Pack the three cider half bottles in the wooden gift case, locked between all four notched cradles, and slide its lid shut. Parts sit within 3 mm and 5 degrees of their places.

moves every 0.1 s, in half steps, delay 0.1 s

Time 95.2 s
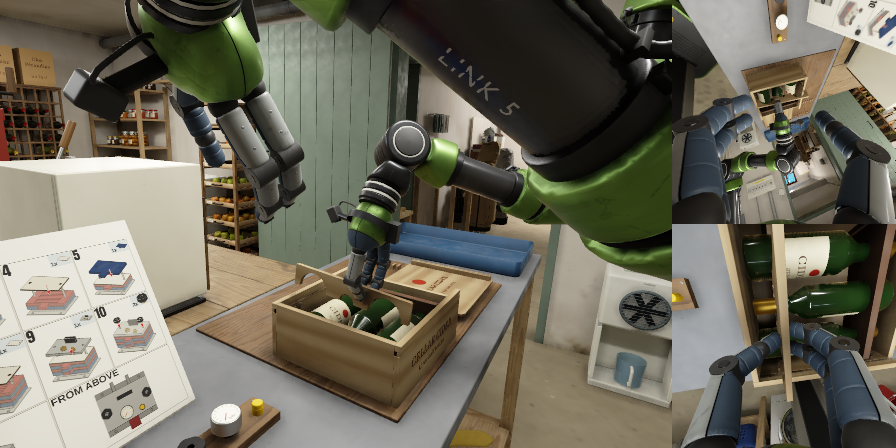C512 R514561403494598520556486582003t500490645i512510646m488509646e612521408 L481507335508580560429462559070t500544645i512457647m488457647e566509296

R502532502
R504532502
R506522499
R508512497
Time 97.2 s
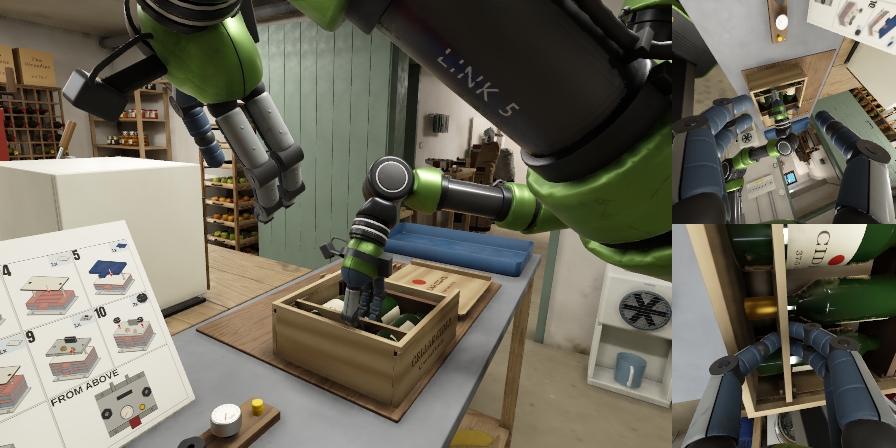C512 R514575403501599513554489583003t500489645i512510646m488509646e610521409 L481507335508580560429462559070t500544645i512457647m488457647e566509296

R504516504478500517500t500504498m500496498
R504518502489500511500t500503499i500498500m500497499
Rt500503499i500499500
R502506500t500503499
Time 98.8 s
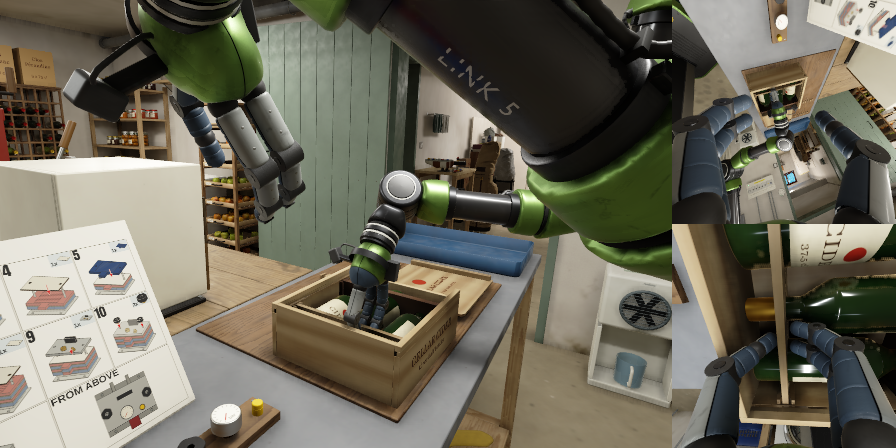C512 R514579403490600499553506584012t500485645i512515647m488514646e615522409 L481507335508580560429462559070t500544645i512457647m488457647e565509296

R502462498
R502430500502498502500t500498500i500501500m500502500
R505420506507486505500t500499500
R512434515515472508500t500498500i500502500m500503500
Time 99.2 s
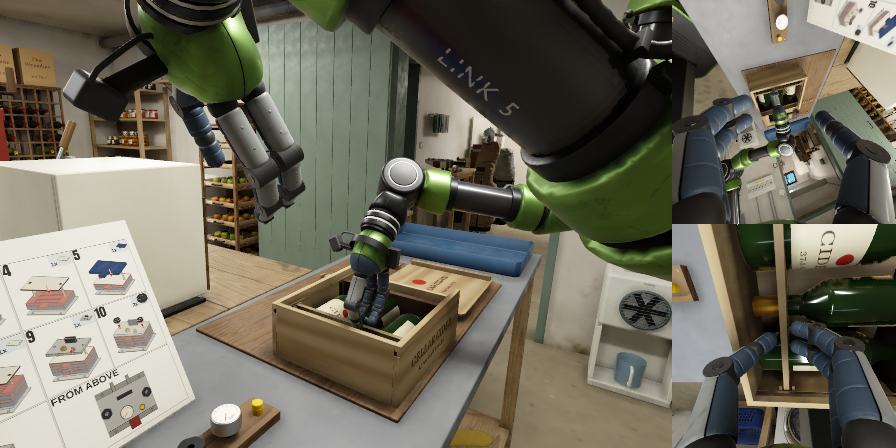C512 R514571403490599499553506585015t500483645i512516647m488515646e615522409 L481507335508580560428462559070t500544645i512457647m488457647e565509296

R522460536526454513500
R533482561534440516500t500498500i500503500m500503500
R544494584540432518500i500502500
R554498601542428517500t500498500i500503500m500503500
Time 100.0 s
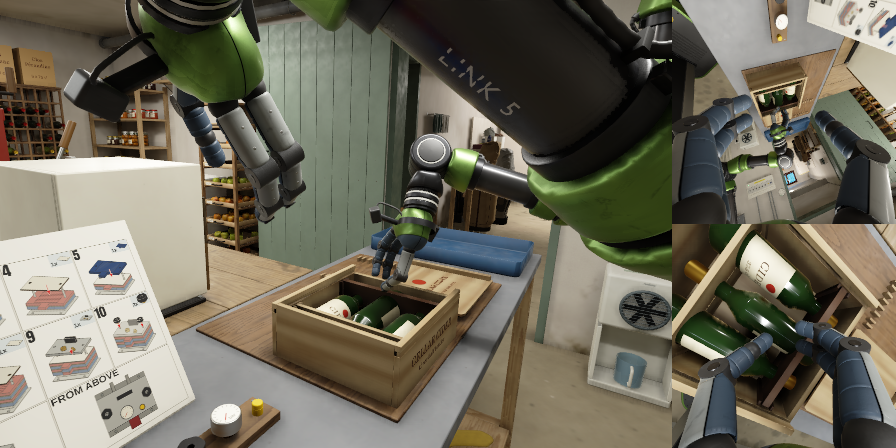C512 R527564431461589522485470594025t500478645i512521647m488521646e626522407 L481507335508580560429462559070t500544645i512457647m488457647e565509296

R571502627543426509500
R575508628545426507500
R579514628543426503500
R585520627538424498500
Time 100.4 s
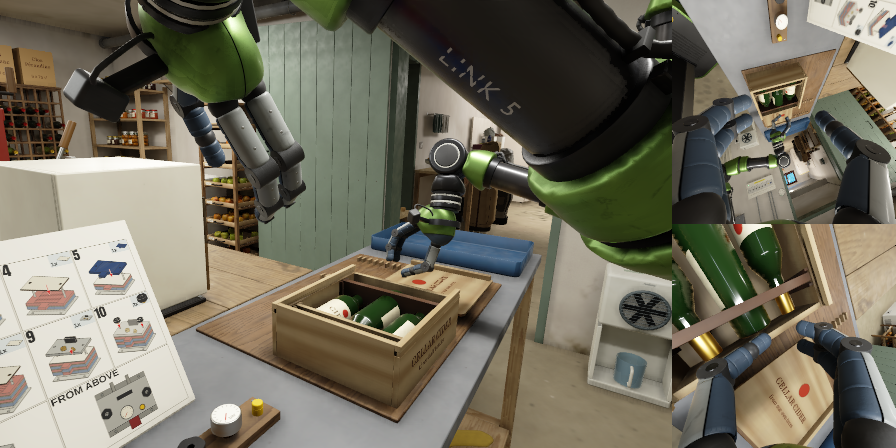C512 R539565453445580523450446568027t500477645i512522647m488522646e630521402 L481507335508580560429462559070t500544645i512457647m488457647e565509296

R589524627533422492500
R591526627531420486500
R591524627526420483500
R591524627524420481500
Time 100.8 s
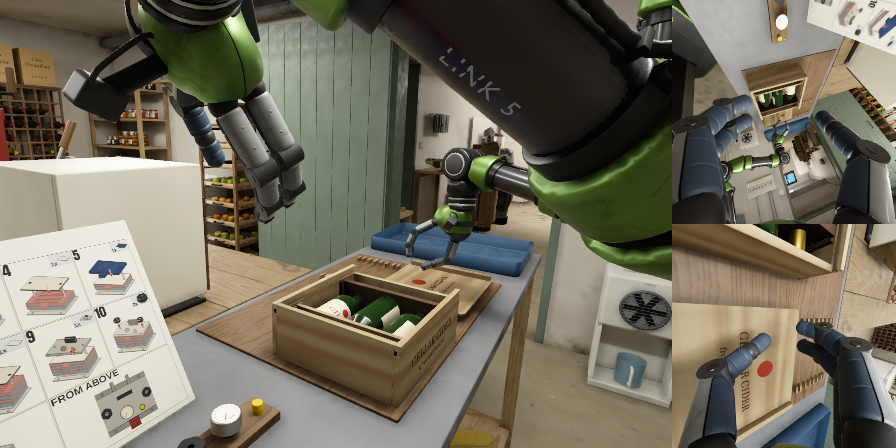C512 R554569474439579510425439526027t500477645i512522647m488522646e625521403 L481507335508580560428462559070t500544645i512457647m488457647e565509296

R589522627520418480500
R586520623520418478500
R584518619517418476500
R581518614517418476500
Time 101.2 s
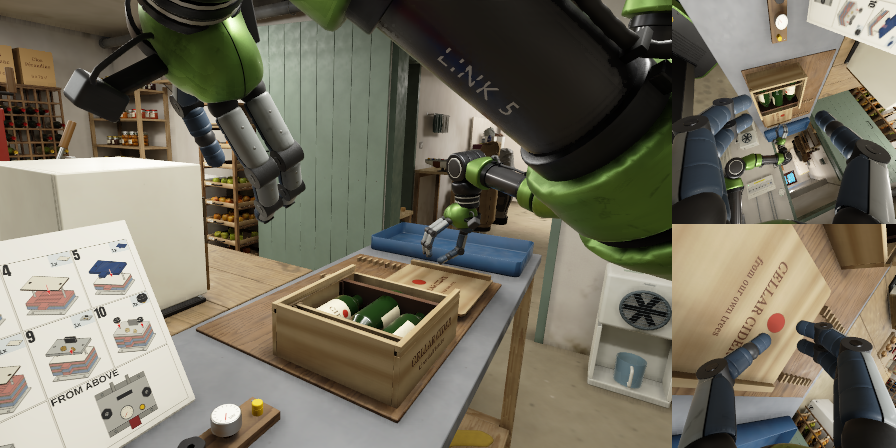C512 R569573496449585490417448479027t500477645i512522647m488522646e618521416 L481507335508580560428462559070t500544645i512457647m488457647e565509296

R572516604515418476500
R563516591513420476500
R546514569510430479500
R529512545508444483500
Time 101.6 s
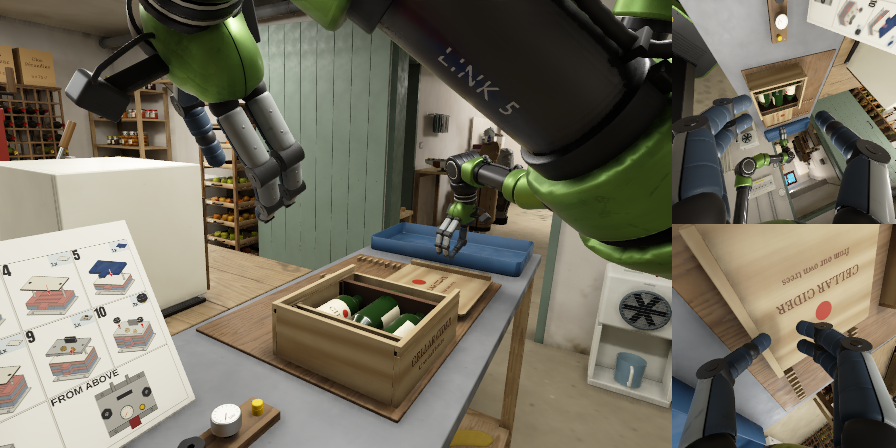C512 R582576513469592476433461437027t500477645i512522647m488522646e614519431 L481507336508580560429462559070t500544645i512457647m488457647e565509296

R515508522505462489500
R507502509503478494500
hold
R502498500502498500500
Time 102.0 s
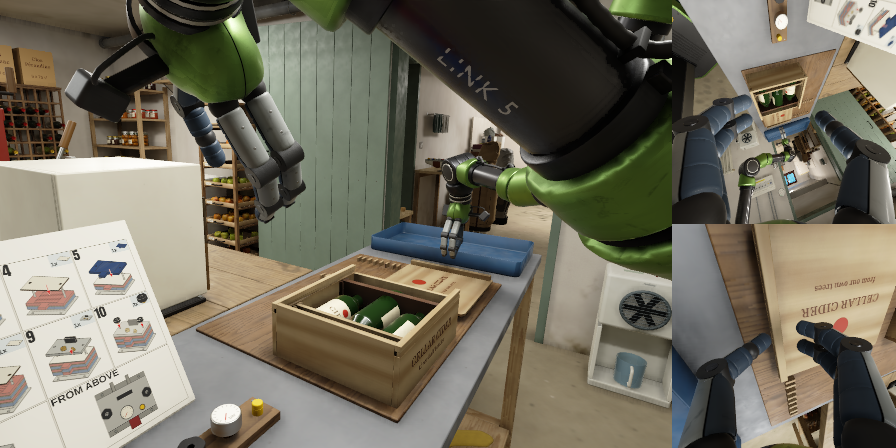C512 R585578517481594473446467423027t500477645i512522647m488522646e612517436 L481507336508580560429462559070t500544645i512457647m488457647e565509296

hold
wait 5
R502496496
hold
hold
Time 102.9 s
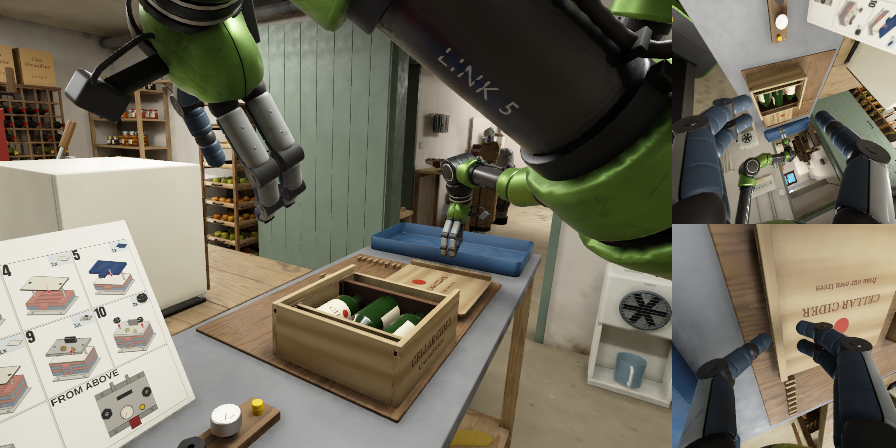C512 R585578517481595473446467422027t500477645i512522647m488522646e612517436 L481507336508580560429462559070t500544645i512457647m488457647e565509296

hold
R502516498
R502534498
R502546498
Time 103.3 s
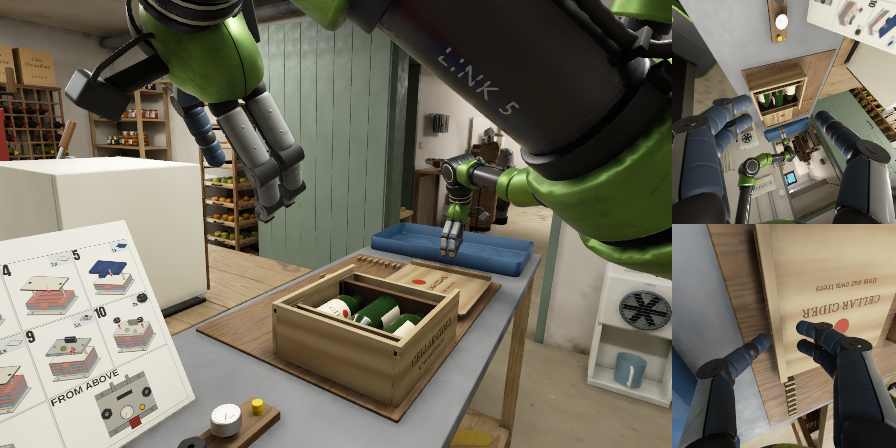C512 R585579517481595473446467422027t500477645i512522647m488522646e612517436 L481507336508580560429462559070t500544645i512457647m488457647e565509296

R502544498
R502540498
R502534498t500504500i500496500m500496500
R502524498t500505500i500495500
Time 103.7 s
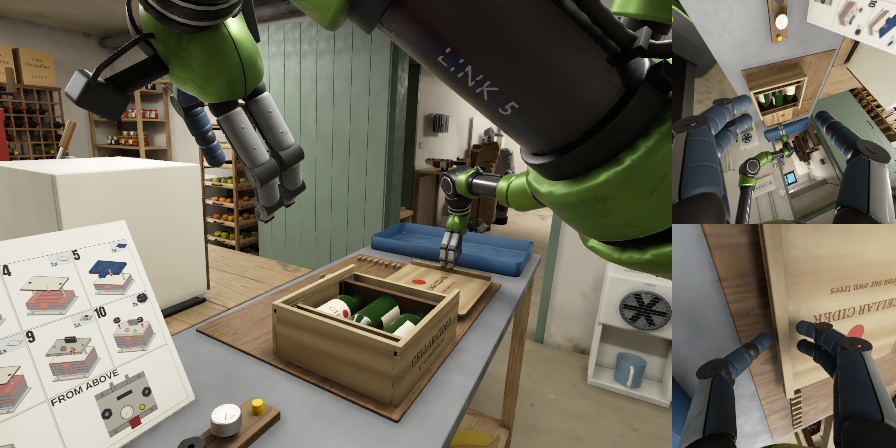C512 R585587517481594473446467422027t500477645i512522647m488522646e612517436 L481507336508580560429462559070t500544645i512457647m488457647e565509296

R502514498i500495500m500495500
R502506498t500505500i500495500m500495500
Rt500505500i500495500m500495500
Rt500505500i500495500m500495500
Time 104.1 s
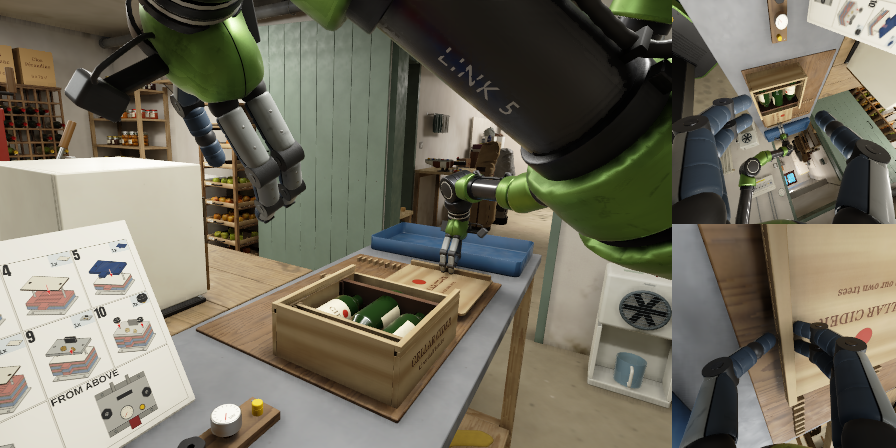C512 R585590517481594473446467422016t500483645i512517647m488516647e612517437 L481507336508580560429462559070t500544645i512457647m488457647e565509296

Rt500505500i500494500m500495500
Rt500499500i500493499m500499500
Rt500499499i500493499
Ri500492499
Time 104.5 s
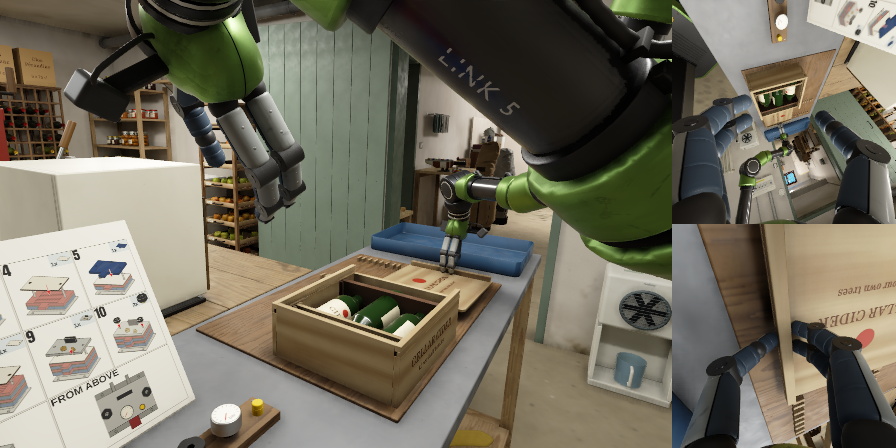C512 R585590517481594473446467422013t500484646i512515648m488514647e612517437 L481507335508580560429462559070t500544645i512457647m488457647e565509296

Rt500502499i500497499m500498499
Rt500511496i500491496m500491497
Rt500521491i500483492m500484493
Rt500526487i500478489m500479490
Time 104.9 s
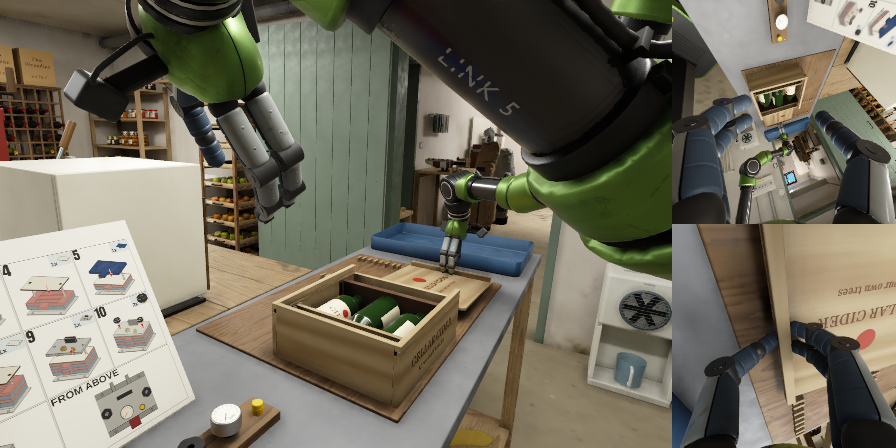C512 R585590517481594473446467422010t500486645i512513647m488513647e612517437 L481507335508580560428462559070t500544645i512457647m488457647e565509296

Rt500524487
Rt500523488
R502496498498500500500
R502474500491500507500i500478489
R504448500483500512500
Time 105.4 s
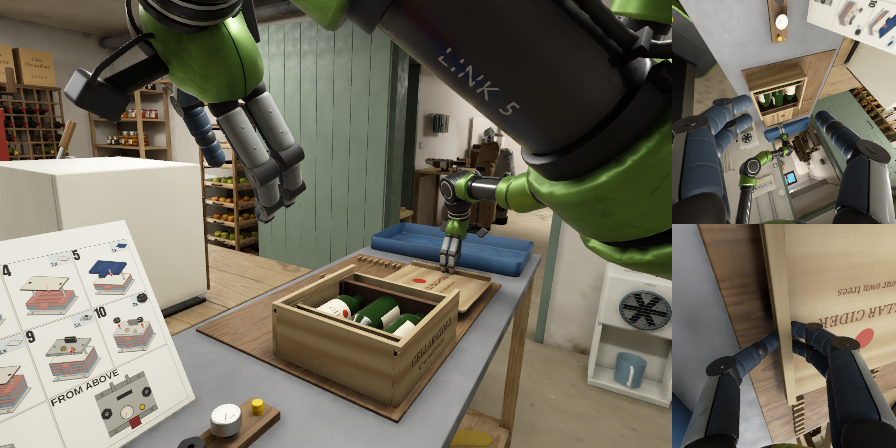C512 R585590517481594472446467423008t500488644i512513647m488513646e612517437 L481507336508580560429462559070t500544645i512457647m488457647e565509296

R504424500481502514500
R504414496483504512500t500521490i500476489m500477489
R505408489489508509500
R504406481493510505500
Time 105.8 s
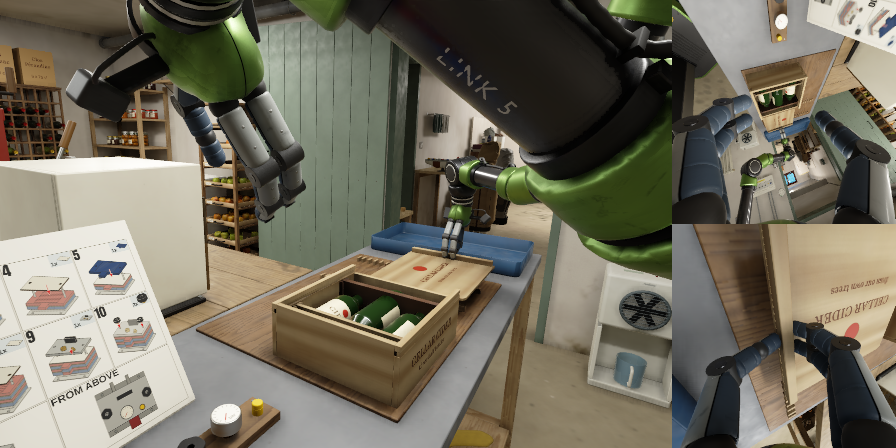C512 R585577517474590464448456427008t500489643i512514648m488514647e612516440 L481507336508580560429462559070t500544645i512457647m488457647e565509296

R499414476496510502500
R495426470496508500500
R485444459498508500500
R476462448498506502500t500519491i500475487m500476488
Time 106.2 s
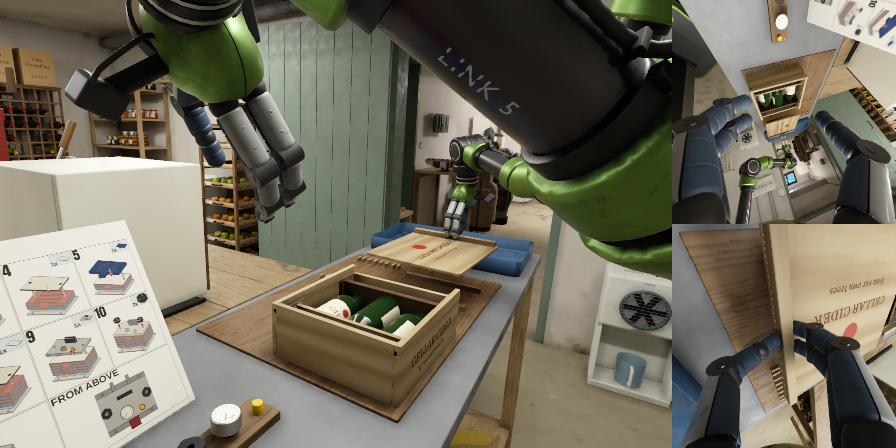C512 R584563513471589464444454431008t500489643i512514648m488514647e613517438 L481507336508580560428462559070t500544645i512457647m488457647e565509296

R471480441498506502500
R471490443
R479496456
R489498473
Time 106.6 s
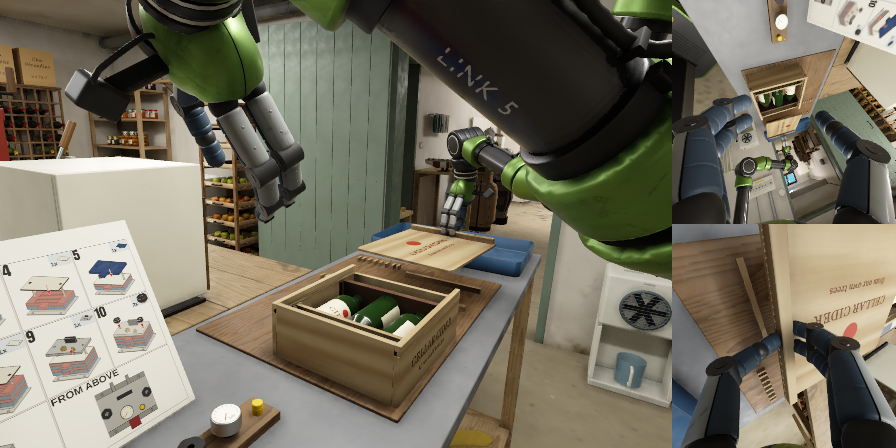C512 R579560503470589466442454433008t500489643i512514648m488514647e613519431 L481507336508580560429462559070t500544645i512457647m488457647e565509296

R497498488
hold
R502498498
R502498498496500502500t500519492m500475487
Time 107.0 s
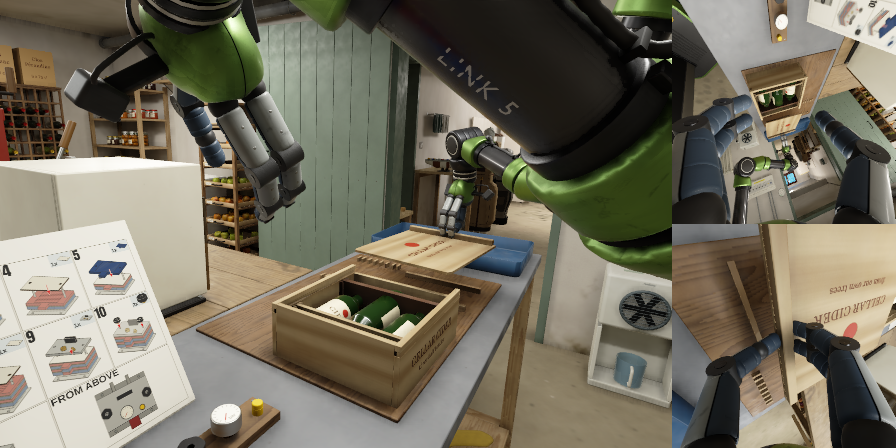C512 R578560501470589465442454433008t500489643i512514648m488514647e614519429 L481507336508580560429462559070t500544645i512457647m488457647e565509296

hold
hold
R502494498
R504494498500502502500
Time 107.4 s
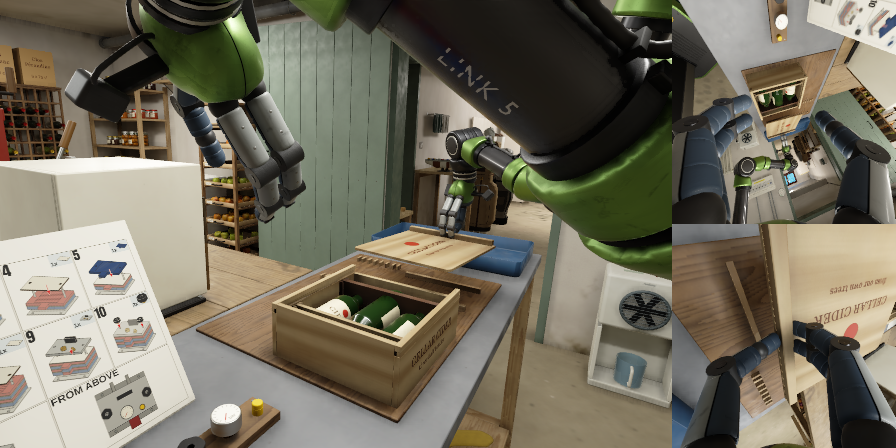C512 R578560501469588464442453434008t500488643i512514648m488514647e614519429 L481507336508580560429462559070t500544645i512457647m488457647e565509296

R502506498507502495500
R502524496515502488500
R499536494522500481500
R499542492524500481500
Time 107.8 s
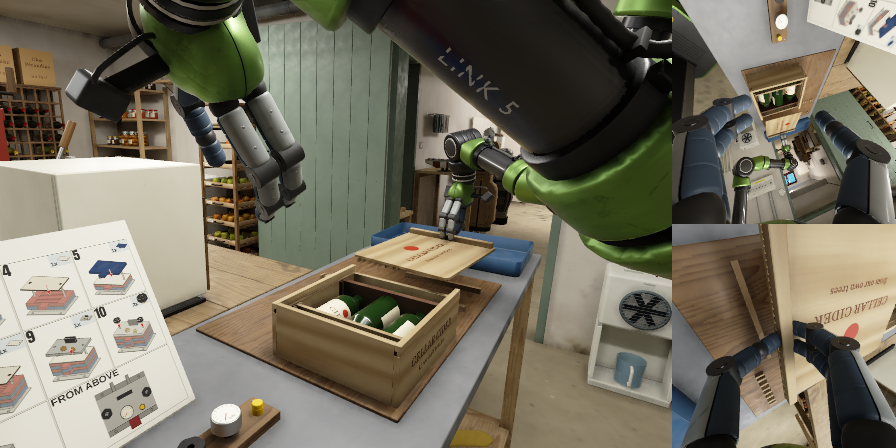C512 R578563501473591470439460432008t500488643i512514648m488514647e614520427 L481507336508580560429462559070t500544645i512457647m488457647e565509296

R499540494522500481500
R501536494518500484500
R507524493513498488500
R513512490507496495500
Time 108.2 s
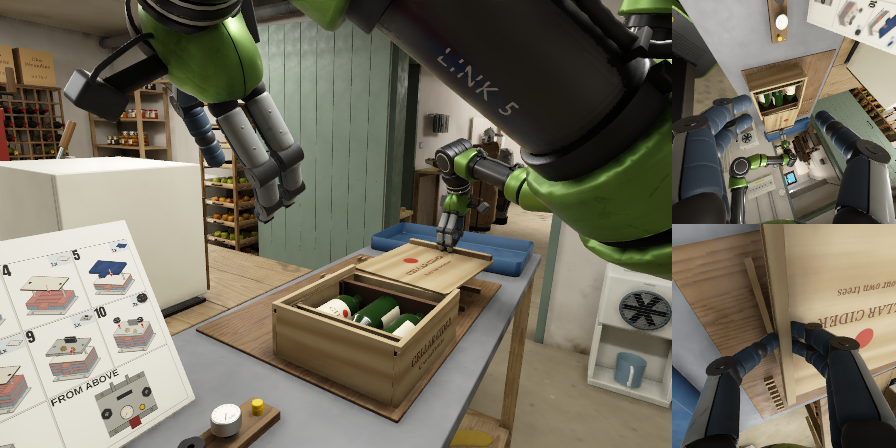C512 R578570500484597482436476427008t500487645i512512647m488512646e614521421 L481507335508580560428462559070t500544645i512457647m488457647e565509296

R515502490t500522489i500478489m500479489
R515498488500494500500
R509498489500494500500
R501498490500494500500
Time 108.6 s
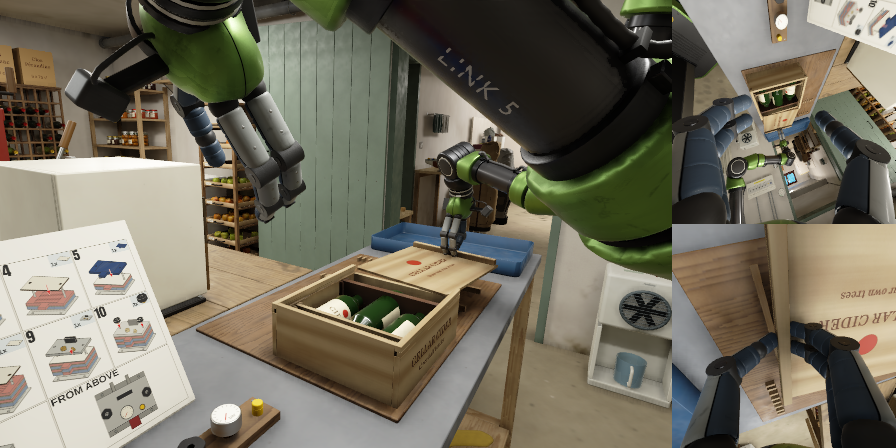C512 R580571499486598484437479425008t500486645i512512647m488511646e616521418 L481507336508580560429462559070t500544645i512457647m488457647e565509296

R489498489500494500500
R483498488
R479498488500496500500
R479498488500496502500
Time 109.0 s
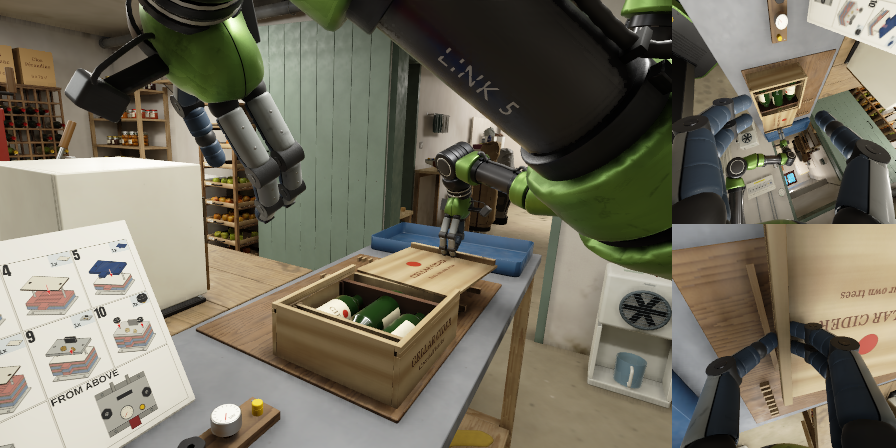C512 R578571497487598483439479423008t500486645i512512647m488511646e616521417 L481507336508580560429462559070t500544645i512457647m488457647e565509296

R485498492
hold
hold
hold
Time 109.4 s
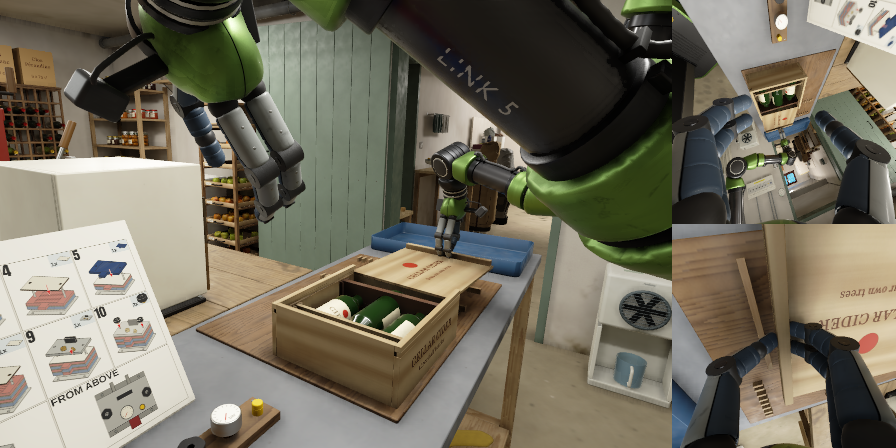C512 R575571496487598483441479422008t500486645i512512646m488511646e616521417 L481507336508580560429462559070t500544645i512457647m488457647e565509296

R485498492494496505500
R468498484489492509500
R453498473485490512500
R449496461485492510500
R445496442489494507500
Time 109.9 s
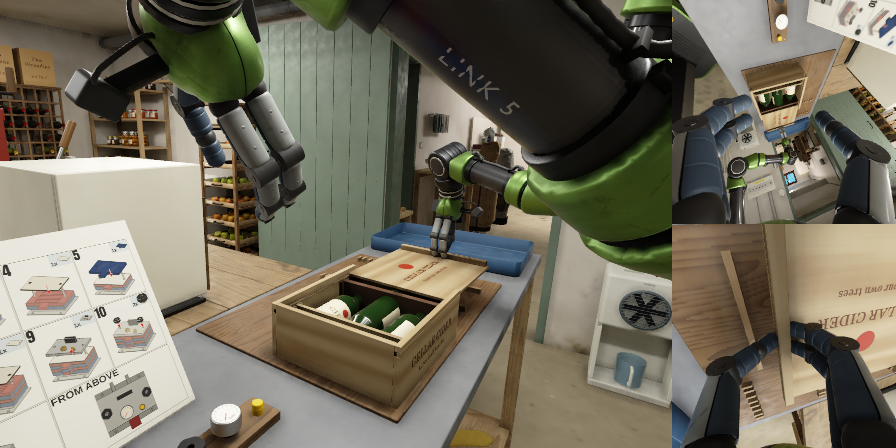C512 R570571494484596478444473422008t500487645i512512647m488512646e615521419 L481507336508580560429462559070t500544645i512457647m488457647e565509296

R443498424493498505500
R439498410494498505500
R439496406
R439498406494500505500
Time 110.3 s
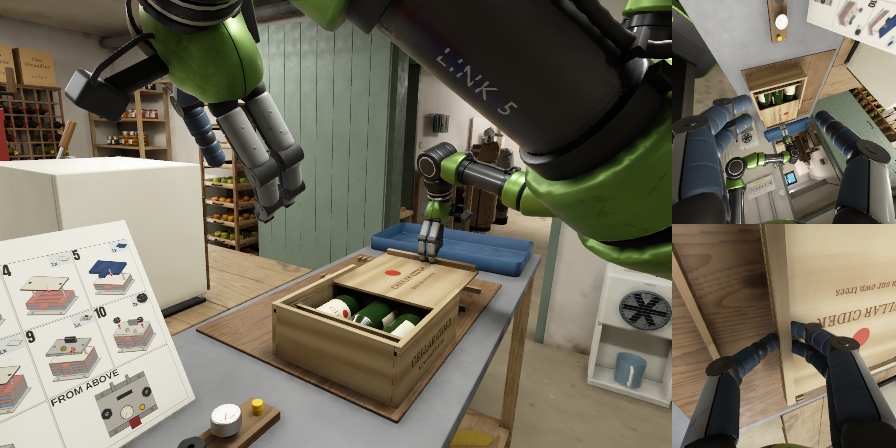C512 R560571482482594473447467422008t500487644i512512647m488512646e615521416 L481507336508580560429462559070t500544645i512457647m488457647e565509296

R439498408
R439498408494500505500
R441498410494500505500
R449498419
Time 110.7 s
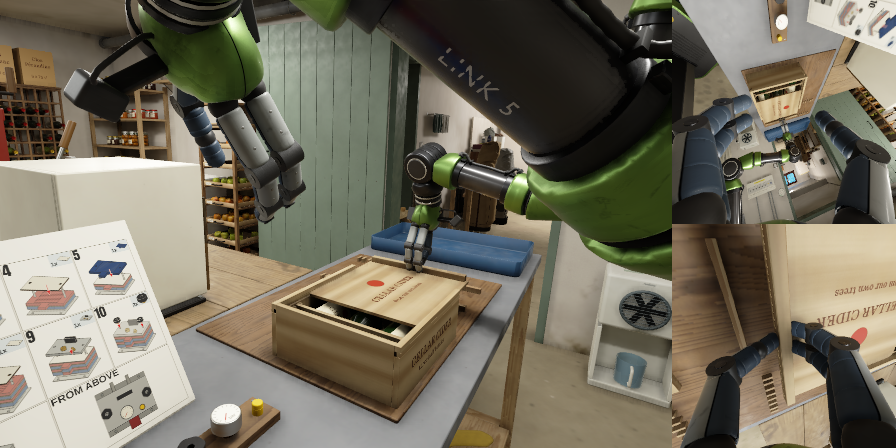C512 R549571465480594471448465422008t500487644i512513647m488513646e616522412 L481507335508580560428462559070t500544645i512457647m488457647e565509296

R458498434
R468496451
R478496466
R485498478
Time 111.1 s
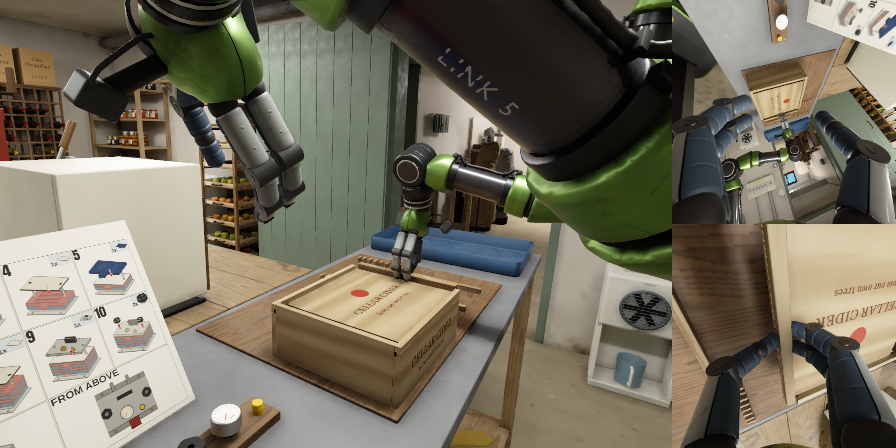C512 R540571453479593470448464423008t500487644i512513647m488513646e616522411 L481507335508580560429462559070t500544645i512457647m488457647e565509296

R490498485
R495498491
hold
hold
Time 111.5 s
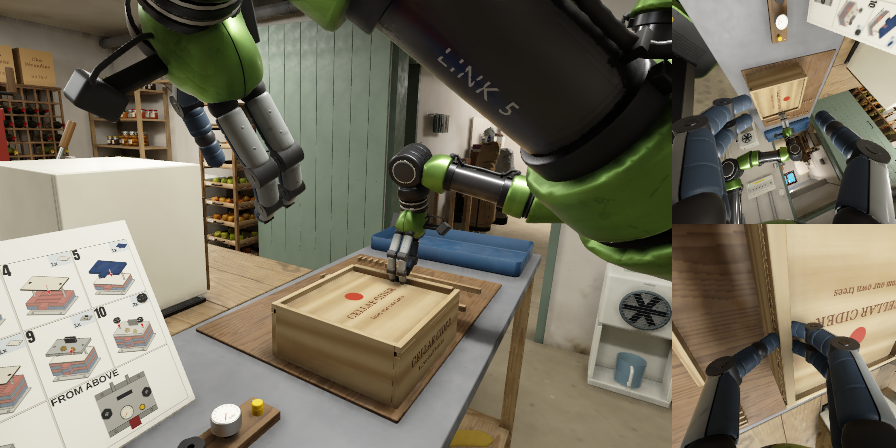C512 R538571450479593470448464423008t500487644i512513647m488513646e616522411 L481507335508580560429462559070t500544645i512457647m488457647e565509296

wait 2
R502498498t500511496i500488495m500488495
Rt500501500i500499500m500499500
Rt500499500i500502500m500502500
Rt500498500i500503500m500503500
Rt500497499i500504499m500504499
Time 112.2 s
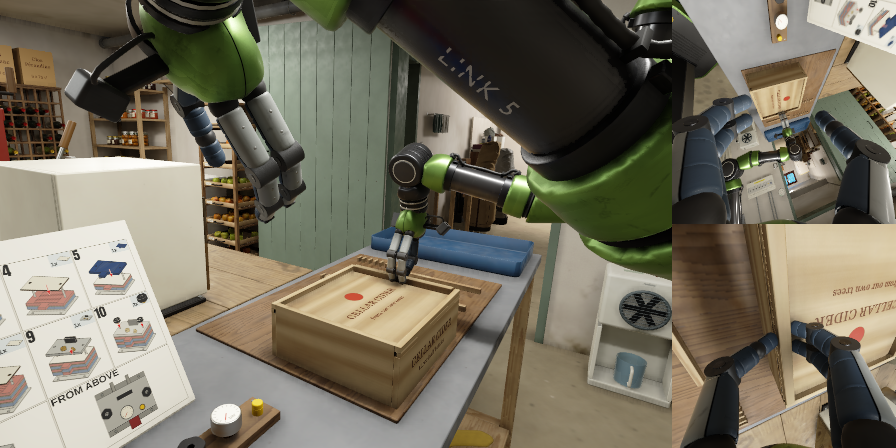C512 R538571450479593470448463423012t500485645i512514648m488514647e616522411 L481507336508580560429462559070t500544645i512457647m488457647e565509296

Rt500497500
Rt500498500
hold
R504486502500498500500
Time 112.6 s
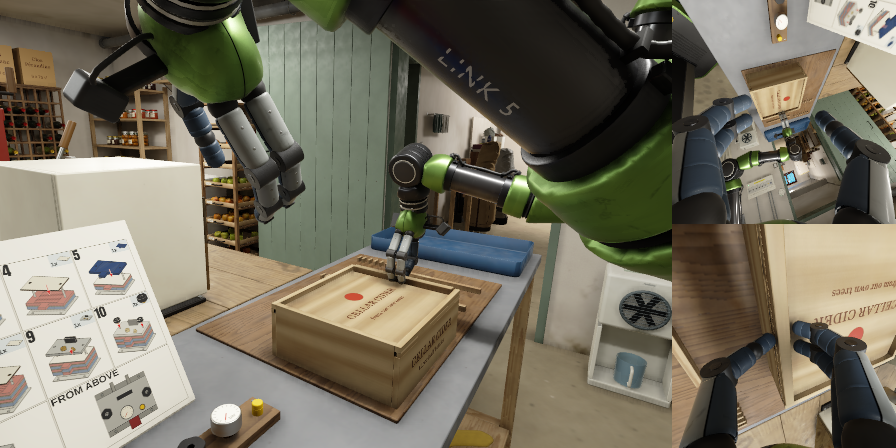C512 R538571449479593469448463423018t500482644i512518647m488518646e616522411 L481507335508580560428462559070t500544645i512457647m488457647e565509296

R504464504500494502500
R507440507499480508500i500502500m500501500
R512424513500460516500
R516414518501442524500t500499501i500501500
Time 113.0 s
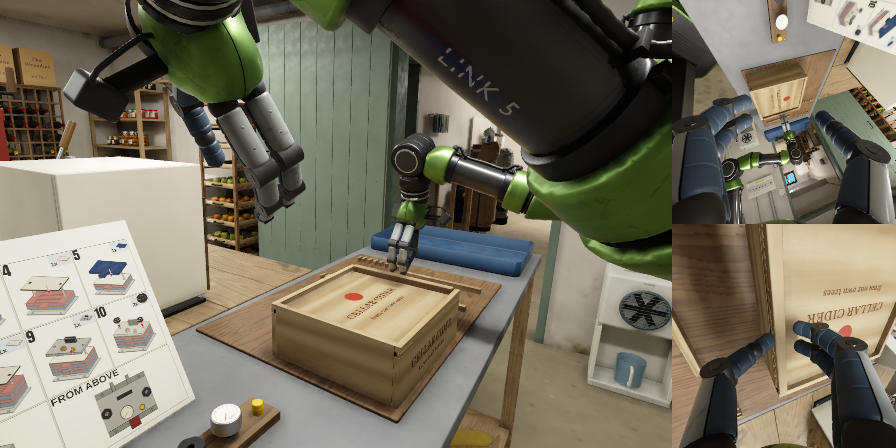C512 R538564450479592468455461420019t500482644i512519647m488518646e616522411 L481507335508580560428462559070t500544645i512457647m488457647e565509296

R521408526503430530500
R526406531504426532500t500499501
R530406535508424533500
R530406535510426533500t500499500
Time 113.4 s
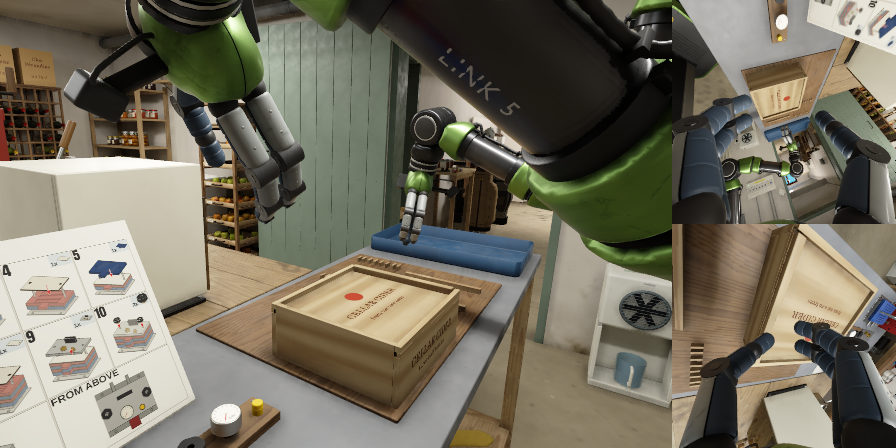C512 R542548455478589460498458409021t500481645i512519647m488519646e617522411 L481507335508580560429462559070t500544645i512457647m488457647e565509296

R530408535512426535500
R530414533514432531500
R527428527513440527500
R522446520510456521500
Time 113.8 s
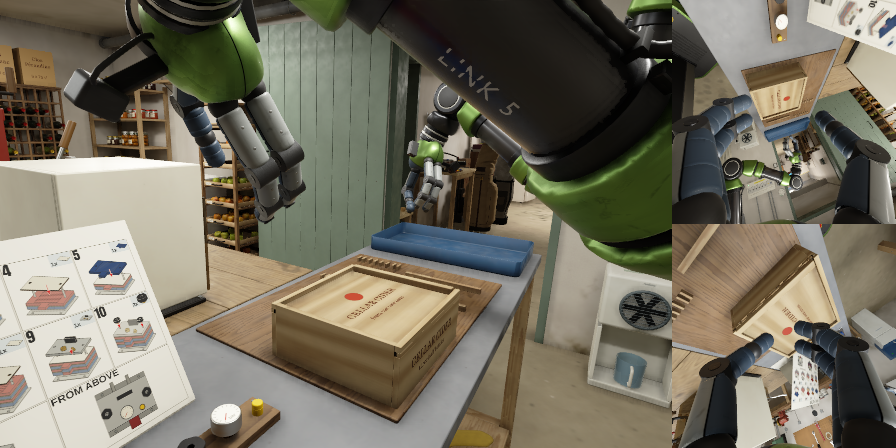C512 R546533461479588457545469416022t500480645i512519647m488519646e616521414 L481507335508580560429462559070t500544645i512457647m488457647e565509296

R513466511506472513500
R507484505
hold
R504498500
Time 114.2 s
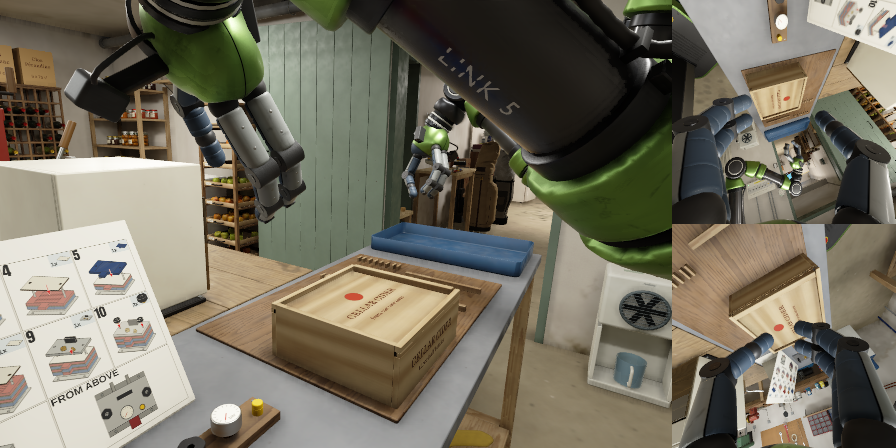C512 R548527463479588456560476424022t500480645i512519647m488519646e615521416 L481507335508580560429462559070t500544645i512457647m488457647e565509296

hold
hold
hold
hold
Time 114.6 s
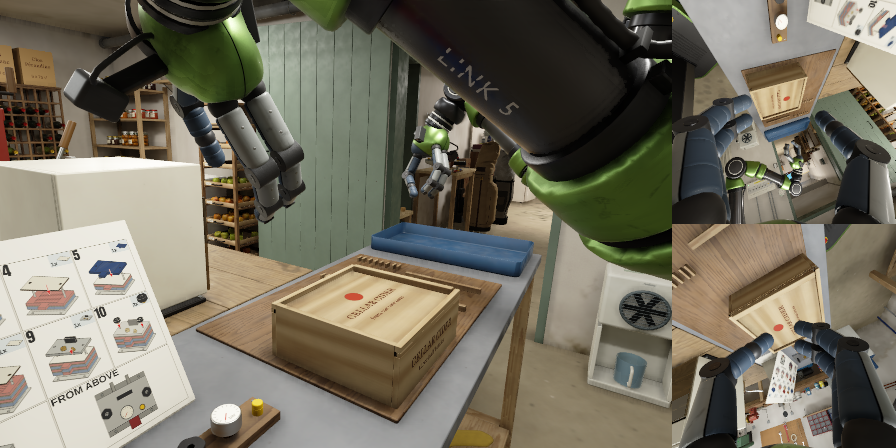C512 R549527463479587456560476424022t500480645i512519647m488519646e615521417 L481507335508580560429462559070t500544645i512457647m488457647e565509296

hold
hold
hold
hold
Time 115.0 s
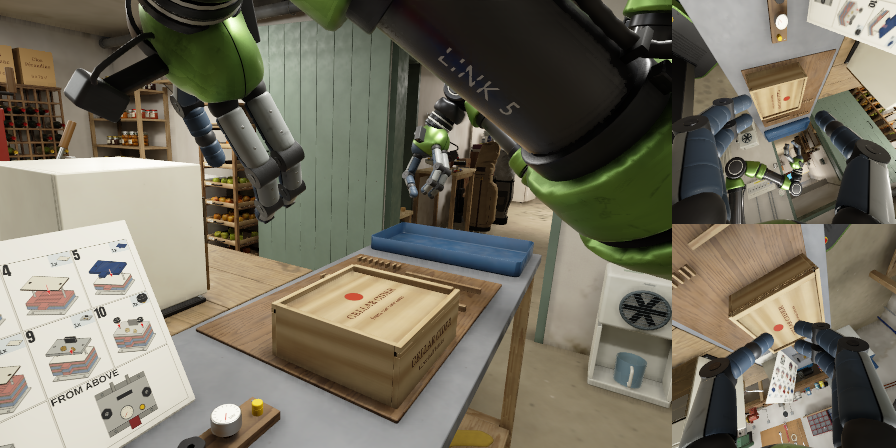C512 R549527463479587456560476424022t500480645i512519647m488519646e615521416 L481507335508580560429462559070t500544645i512457647m488457647e565509296

done
